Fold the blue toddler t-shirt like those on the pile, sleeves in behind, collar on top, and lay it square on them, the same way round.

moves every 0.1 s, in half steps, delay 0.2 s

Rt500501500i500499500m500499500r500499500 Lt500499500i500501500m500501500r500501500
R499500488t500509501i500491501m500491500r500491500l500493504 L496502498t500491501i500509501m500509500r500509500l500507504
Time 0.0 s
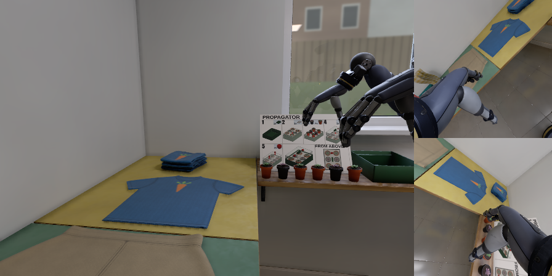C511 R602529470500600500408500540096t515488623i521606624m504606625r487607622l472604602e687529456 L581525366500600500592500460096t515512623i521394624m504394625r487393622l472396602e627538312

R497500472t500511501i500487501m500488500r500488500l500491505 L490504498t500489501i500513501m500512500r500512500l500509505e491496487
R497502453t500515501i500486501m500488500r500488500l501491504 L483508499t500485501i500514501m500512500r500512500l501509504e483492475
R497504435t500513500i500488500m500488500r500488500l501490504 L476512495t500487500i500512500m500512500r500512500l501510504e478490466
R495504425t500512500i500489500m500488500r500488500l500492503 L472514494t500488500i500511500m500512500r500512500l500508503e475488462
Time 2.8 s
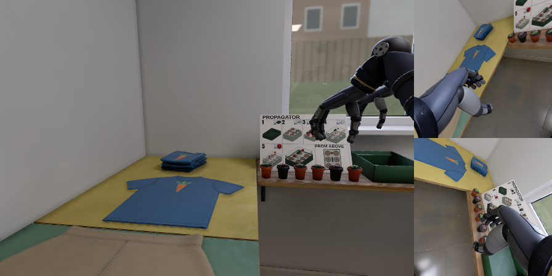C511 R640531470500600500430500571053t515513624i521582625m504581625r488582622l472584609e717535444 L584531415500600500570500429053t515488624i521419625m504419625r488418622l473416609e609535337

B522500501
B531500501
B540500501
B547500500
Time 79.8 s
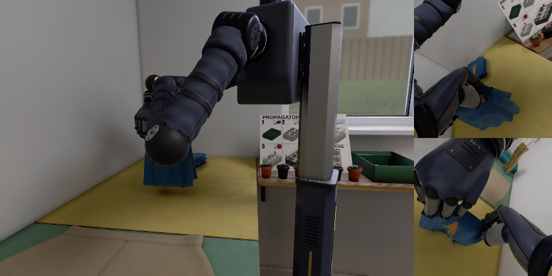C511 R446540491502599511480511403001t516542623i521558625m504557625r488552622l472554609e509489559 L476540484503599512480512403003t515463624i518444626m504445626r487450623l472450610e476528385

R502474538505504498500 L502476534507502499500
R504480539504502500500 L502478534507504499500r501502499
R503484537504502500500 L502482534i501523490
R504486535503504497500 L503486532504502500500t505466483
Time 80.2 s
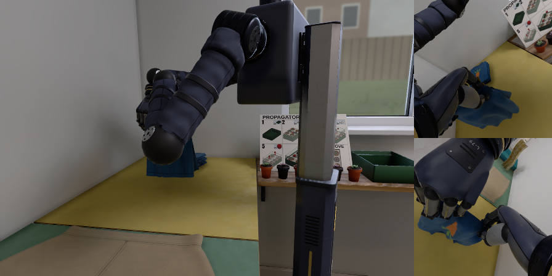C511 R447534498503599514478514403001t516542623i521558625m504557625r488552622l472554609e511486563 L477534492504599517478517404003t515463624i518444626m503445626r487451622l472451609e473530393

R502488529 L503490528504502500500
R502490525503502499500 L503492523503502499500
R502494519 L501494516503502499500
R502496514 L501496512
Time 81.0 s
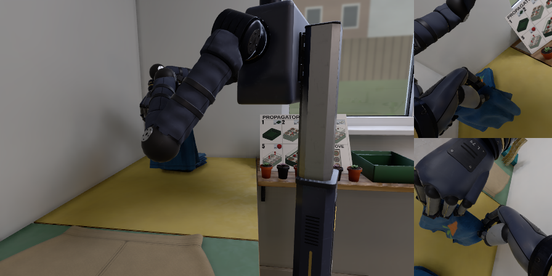C511 R448531508505599516476517404001t516542623i521558625m504557625r488552622l472554609e514484567 L478531500505598520475521405003t516462624i521443627m503445626r487451622l472451609e471531402

hold
L500498500
R501498498
hold
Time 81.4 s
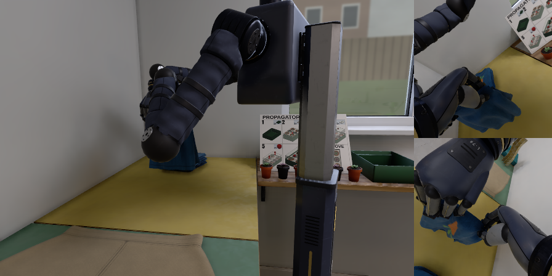C511 R448531508505599516476517404001t516542623i521558625m504557625r488552622l472554609e514484567 L478531500505598520475521405003t516462624i521443627m503445626r487451622l472451609e471531402

hold
R500500500
hold
hold
hold
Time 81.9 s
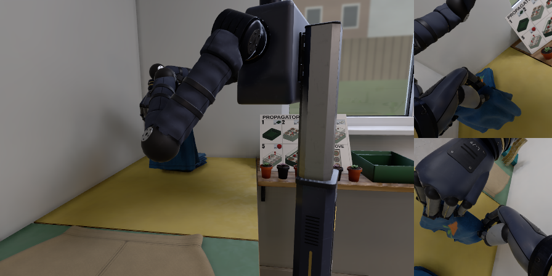C511 R448531508505599516476517404001t516542623i521558625m504557625r488552622l472554609e514484567 L478531500505598520475521405003t516462624i521443627m503445626r487451622l472451609e471531402

hold
hold
hold
hold
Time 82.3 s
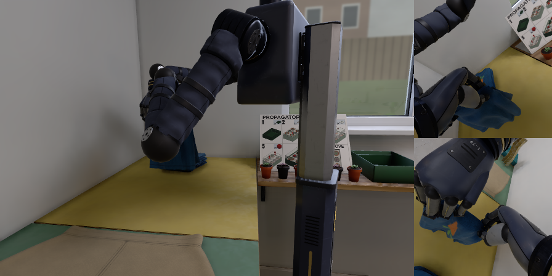C511 R448531508505599516476517404001t516542623i521558625m504557625r488552622l472554609e514484567 L478531500505598520475521405003t516462624i521443627m503445626r487451622l472451609e471531402

hold
hold
R500498509502502501500 L501500507
R501498518 L500498515503502499500
R500496529504502500500 L499496526504502500500
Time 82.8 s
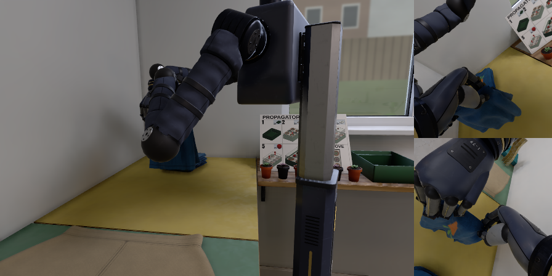C511 R448531508505599516476517405001t516542623i521558625m504557625r488552622l472554609e514483568 L478531500505598520475521405003t516462624i521443627m503445626r487451622l472451609e471531402

R500496538505502498500 L499496535504502500500
R501496547505504498500 L501496542505504498500
R500496553505504498500 L500494548508504497500
R500494562508504497500 L500494557508504497500
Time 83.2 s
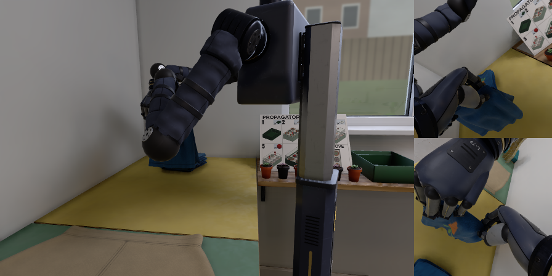C511 R448530515505598520474520406001t516542623i521558625m504557625r488552622l472554609e516482570 L477530507506597522474523406003t516462624i521443627m503445626r487451622l472451609e470531409

R502494567508504497500 L501494564510504498500
R503494570508504497500 L502494567510504498500
R505496571508504497500 L505496566507504499500e506504558
R505496571510504498500 L505496566507502499500
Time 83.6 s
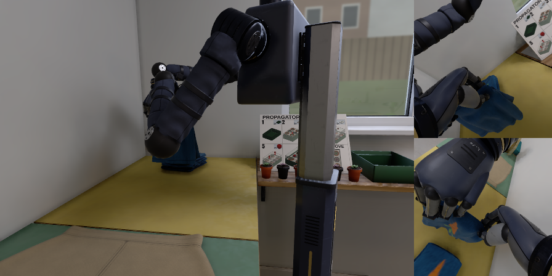C511 R448529529508597524472525408000t516542623i521558625m504557625r488552622l472554609e519480574 L477529520509596528471530409003t516462624i521443627m503445626r487451622l472451609e470532420

R508498570508504497500 L508498565508502497500
R510500570508502497500 L508498565508502497500e489484543
R510500569508502497500 L509498566507502499500e471470535
R510500569507504499500 L509500566507502499500e473468536
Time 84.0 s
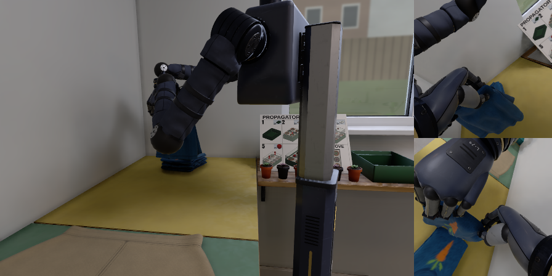C511 R449528544510595529469531410000t516542623i521558625m504557625r488552622l472554609e523479578 L479528534512594533470535411003t516462624i521443627m503445626r487451622l472451609e470531431

R510500569505502498500 L509500566507502499500
R511500571505502498500 L509500566507502499500
R510498570507502499500 L511500567505502498500
R510498570508502497500e513484510 L511500567505502498500
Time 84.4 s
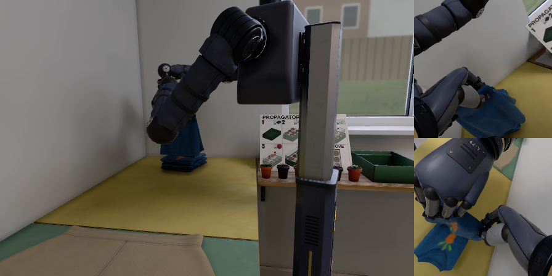C511 R452528560512593534469536412000t516542623i521558625m504557625r488552622l472554609e527477582 L480528549513592536468539413003t516462624i521443627m503445626r487451622l472451609e467526441

R510500569506502496500 L511498567505502498500
R513502568505502498500 L511500567505502498500e512480552
R513500568507502499500 L511500567507502499500e497468545
R513500568508502497500 L514500566507502499500e487458543
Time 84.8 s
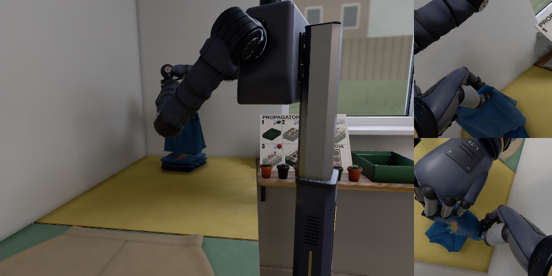C511 R454528575515591538468540414000t516542623i521558625m504557625r488552622l472554609e530475584 L483528564516591539467542415003t516462624i521443627m503445626r487451622l472451610e470522453

R513500568508502497500 L515500564505500498500e489454543
R517504565508502497500 L516504562505500498500e494456546
R522508563506502496500 L521508560505502498500e503458546
R524512557505502498500r500499500 L523510555505502498500e510464544
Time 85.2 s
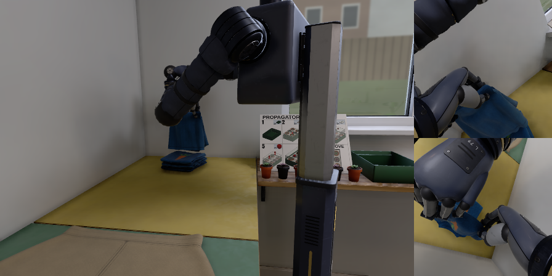C511 R457528590517589542467545417000t516542623i521558625m504557625r488552622l472554609e531474585 L486529579517589542467545417003t516462624i521443627m503445626r487451622l472451610e468512463

R523510550507502499500 L523510550505500498500e515472540
R521510540505500498500 L521510540e517478534
R515508533505500498500 L516506532503500499500e515478529
R511506525 L512506523503500499500e513484524
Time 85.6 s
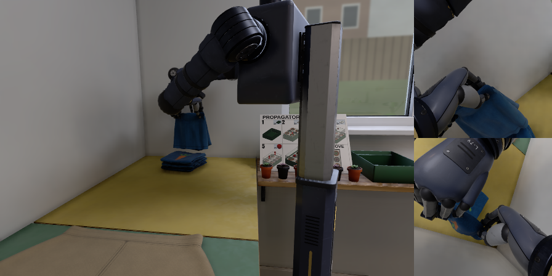C511 R462531603519587546467549420000t516542623i521558625m504557625r488551622l472554609e534474587 L490531591519587545467548419003t516462624i521443627m503445626r487451622l472451610e471506473

R508504517503500499500 L508504517e510490516
R505502509 L505502509e507494510
L501500503502500501500e501498503
hold
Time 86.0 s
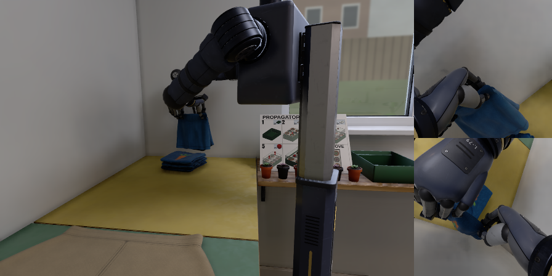C511 R464532608520586547467551421000t516542623i521558625m504557625r488551622l472554609e535474587 L493532596519587545467549420003t516462624i521443627m503445626r487451622l472451610e473503476

hold
hold
hold
hold
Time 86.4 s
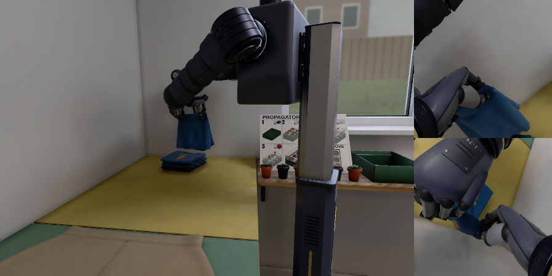C511 R464532608520586548467551421000t516542623i521558625m504557625r488551622l472554609e535474587 L493532596519587546467550420003t516462624i521443627m503445626r487451622l472451610e473503476

hold
hold
hold
hold
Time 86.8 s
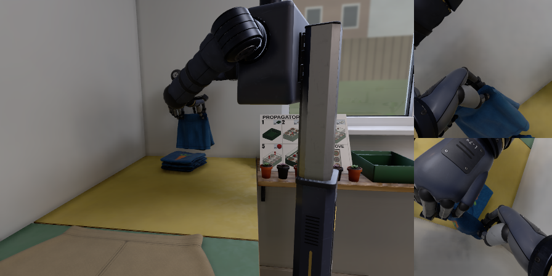C511 R464532608520586547467551421000t516542623i521558625m504557625r488551622l472554609e535474587 L493532596519587546467550420003t516462624i521443627m503445626r487451622l472451610e473503476

hold
hold
hold
hold
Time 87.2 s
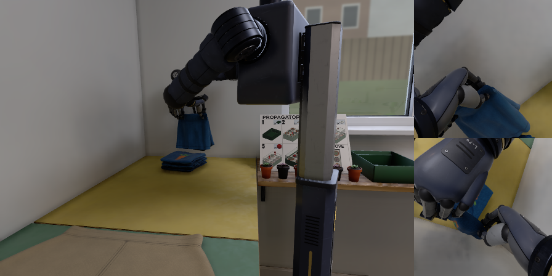C511 R464532608520586548467551421000t516542623i521558625m504557625r488551622l472554609e535474587 L493532596519587546467550420003t516462624i521443627m503445626r487451622l472451610e473503476

hold
hold
hold
hold
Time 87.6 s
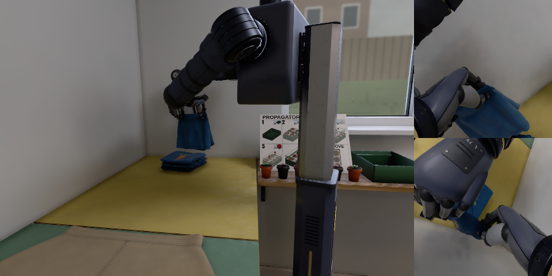C511 R464532608520586548467551421000t516542623i521558625m504557625r488551622l472554609e535474587 L493532596519587546467550420003t516462624i521443627m503445626r487451622l472451610e473503476

hold
R500504500 L500502500
R498508499 L498508499e498498499
R496512498 L496514498e496496498
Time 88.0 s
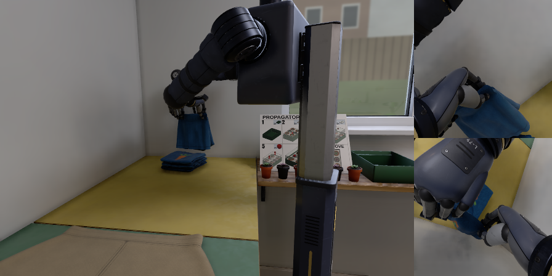C511 R464532608520586548467551421000t516542623i521558625m504557625r488551622l472554609e535474587 L493532596519587546467550420003t516462624i521443627m503445626r487451622l472451610e473503476

R496516498 L495516498e498500499
R495520496 L495518496e501504498
R494520493 L494522495e498504495
R492520490 L492522490e494506493
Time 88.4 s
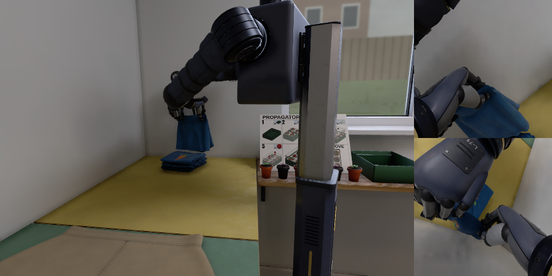C511 R463536608520586547467551421000t516542623i521558625m504557625r488551622l472554609e534476586 L492535596519587546467550420003t516462624i521443627m503445626r487451622l472451610e473503476

R491520485 L491520485e489506486
R489518480 L490516478e480504482
R488516473 L490514473e473500477
R487512470 L489514471e470496475
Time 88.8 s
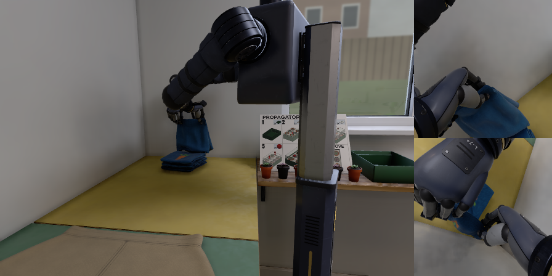C511 R462540605520586547467551421000t516542623i521558625m504557625r488551622l472554609e532478585 L490540593519587546467550420003t516462624i521443627m503445626r487451622l472451610e470504473

R489512471 L489512471e471496476
R490512473 L488512473e476500476
R490512473 L490512473
R490512473 L490514473
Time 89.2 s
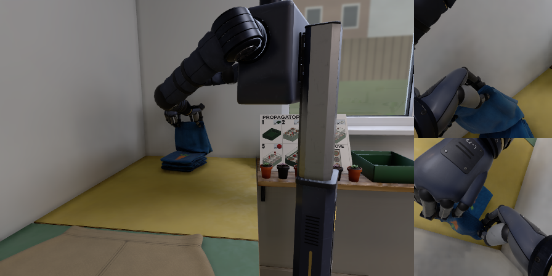C511 R459543599520586548467552421000t516542623i521558625m504557625r488551622l472554609e531480583 L488543587519587546467550420003t516462624i521443627m503445626r487451622l472451610e464503468

R490514473 L490514473
R490516473 L490516473
R490516473 L490516473
R490518473 L491516476
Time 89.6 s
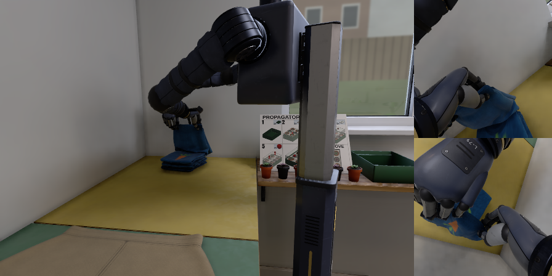C511 R457546593520586548467551421000t516542623i521558625m504557625r488551622l472554609e529482582 L486546582519587546467550420003t516462624i521443627m503445626r487451622l472451610e461506462

R489518475 L491518476
R491518476 L491518476
R493518477 L491518476
R491520476 L491520476
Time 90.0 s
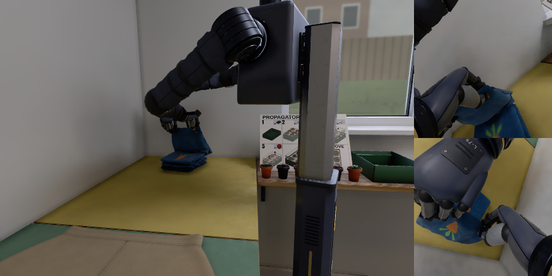C511 R455550588520586548467551421000t516542623i521558625m504557625r488551622l472554609e527484580 L483550576519587546467550420003t516462624i521443627m503445626r487451622l472451610e460509457

R491520476 L491520476
R491518476 L491518476
R493518477 L491520476
R492518479 L494520480
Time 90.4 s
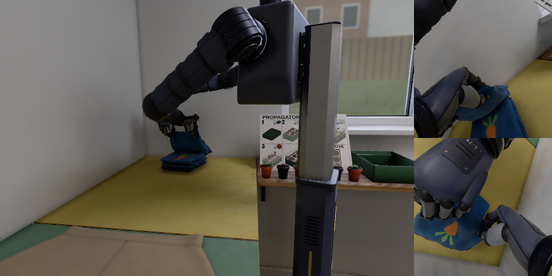C511 R453554583520586548467551421000t516542623i521558625m504557625r488551622l472554609e525486577 L482554571519587546467550420003t516462624i521443627m503445626r487451622l472451610e459512452

R494518484 L493516481
R495514487 L495514487e499506488
R497512488 L496512489e498504490
R496510489 L497510492e499504493
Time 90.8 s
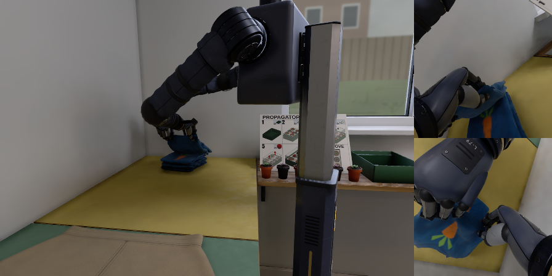C511 R452558579520586548467551421000t516542623i521558625m504557625r488551622l472554609e523488575 L480558567519587546467550420003t516462624i521443627m503445626r487451622l472451610e459514449

R498506495 L497506492
R499502497
hold
hold
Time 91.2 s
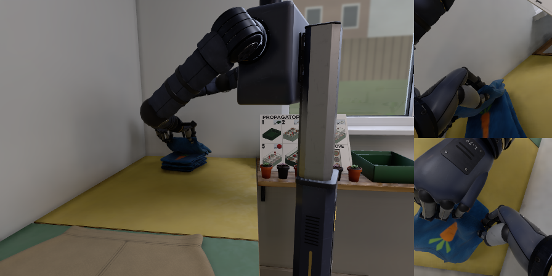C511 R451560577520586548467551421000t516542623i521558625m504557625r488551622l472554609e523489575 L479560565519587546467550420003t516462624i521443627m503445626r487451622l472451610e459515447

hold
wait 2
R499502497 L500504496
R497506492 L499506493
R495512487 L496510489
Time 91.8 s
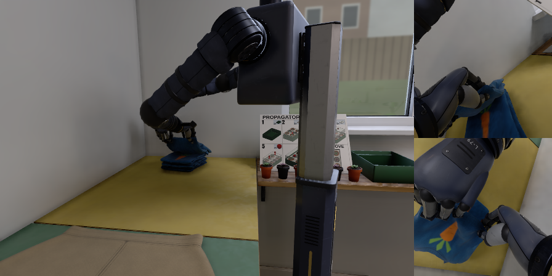C511 R451560577520586548467551421000t516542623i521558625m504557625r488551622l472554609e522489574 L479560565519587546467550420003t516462624i521443627m503445626r487451622l472451610e459515447

R494514484 L493514486
R493516481 L491518481
R493518481 L491518481
R491520481e487502485 L494520480
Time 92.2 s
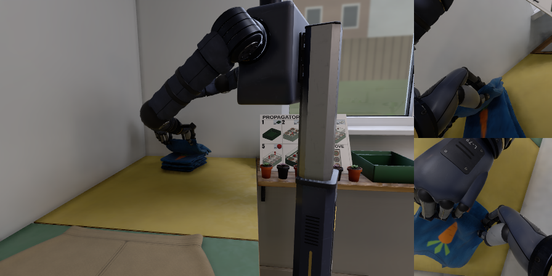C511 R450563574520586548467551421000t516542623i521558625m504557625r488551622l472554609e521491572 L478563563519587546467550420003t516462624i521443627m503445626r487451622l472451610e460517444

R492518479 L493520481
R491518481 L491520481
R493520481 L492520479
R493520481 L492518479
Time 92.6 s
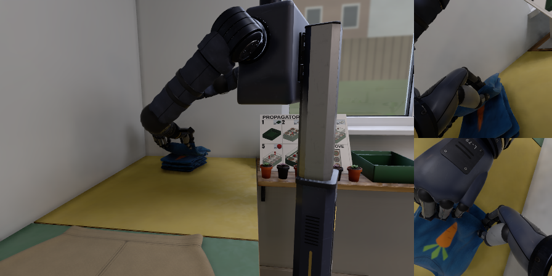C511 R448567570520586548467551421000t516542623i521558625m504557625r488551622l472554609e518492569 L477567558519587546467550420003t516462624i521443627m503445626r487451622l472451610e461520441

R494520480 L493518481
R492518479 L493518481
R493518481 L493520481
R493518481 L492518483
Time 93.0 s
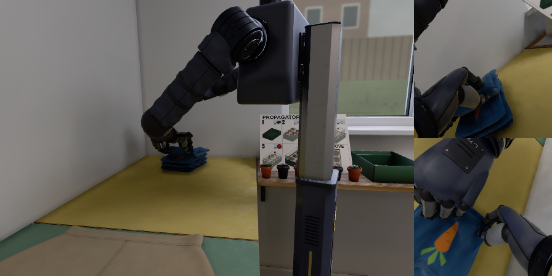C511 R447572566520586548467551421000t516542623i521558625m504557625r488551622l472554609e516495565 L475571554519587546466550420003t516462624i521443627m503445626r487451622l472451610e462523437

R494516484 L494518484
R496512489 L495514487
R497508492 L497508492
L498506495
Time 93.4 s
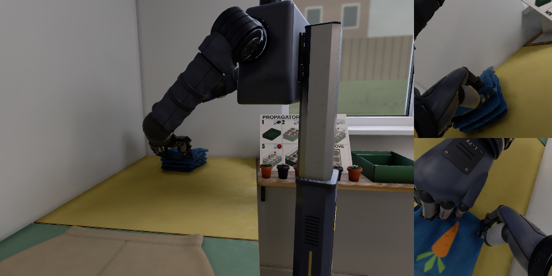C511 R445575562520586548467551421000t516542623i521558625m504557625r488551622l472554609e514496562 L474575551519587546467550420003t516462624i521443627m503445626r487450623l472451610e464525435

R499502497 L499504497
Rm501491496
hold
R500500500
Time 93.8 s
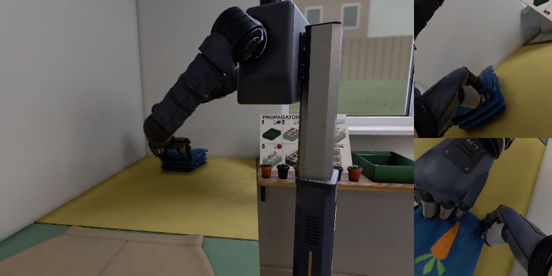C511 R445576562520586548467551421000t516542623i521558625m504557625r488551622l472554609e514497561 L473576550519587546466550420003t516462624i521443627m503445626r487450623l472451609e464525434

hold
Rt503528486r500501500 Lt503467484
Rt501517492i499489495m500496498r500505500l500504500 Lt502478490i499515493m502505496r500497500l499495500
R499498497t500498499i500500499m500504500r500511500l500507500 L499500497t500497498i500501498m501495499r500490500l499485501
R496498494t499486501i500508500m500509500r500514500l500512500 L497498492t499510500i500491499m501490499r500486500l499483501
R496498494t499484501i500509500m500509500l500509500 L497498492t499512501i500491499m500490500r501489499l501487500
R498498495t499486502l500508500 Lt499512501i500492499m500492500r501492499l501493499
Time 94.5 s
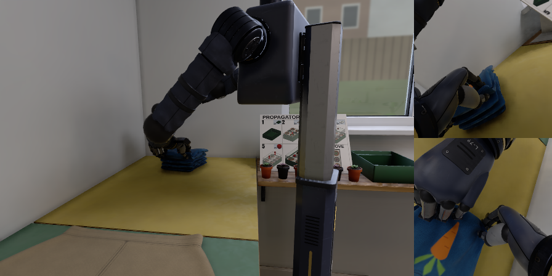C511 R445576561520586548467551421003t516540623i521558625m504560625r488559622l472559609e514497561 L473576549519587546467550420006t516462624i521441626m504441626r487444623l471442610e464525434

Rt500495501m500502500 Lt499505500i500497499m500497500l501497499
Lt500501500
Ri500499500 Lt500499500i500501501m500501500
Rt500501500 Li500498501
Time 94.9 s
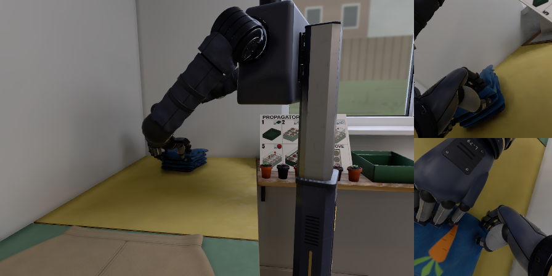C511 R444576560520586548467552421026t515526624i521567625m504567625r488566622l472568609e514497561 L473576548519587546467550420027t515474624i521433625m504432625r488434622l472432610e464525433

R498498499t500494500i500506500m500506500r500507500l500507500 L499498497t500498500i500498500r500502500l500502500
R498496495t500490500i500511500m500510500r500510500l500511500 L498496495t500502500i500496500m500497500r500498500l500498500
R496496489r500510500 L496496489t500508500i500493500m500492500r500492500l500492500
R493496486 L493496486t500511500i500492500m500490500r500489500l500488500e491494487
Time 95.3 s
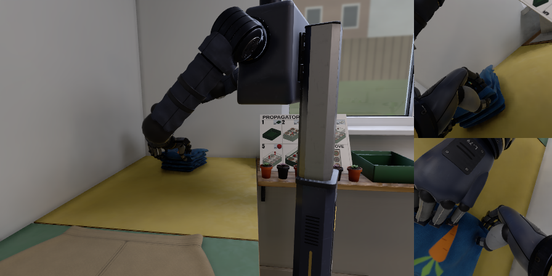C511 R444575560520586548467551421031t515524625i521569625m504570625r488570622l472572610e514496561 L473576548519587546467550420026t515473624i521431625m504433625r488434622l472432609e463525433

R492494483 L492494483r500491500e490492484
R491494481t500499500 L491494481e491494481
R494492480 L491494481
R494490484 L494492484
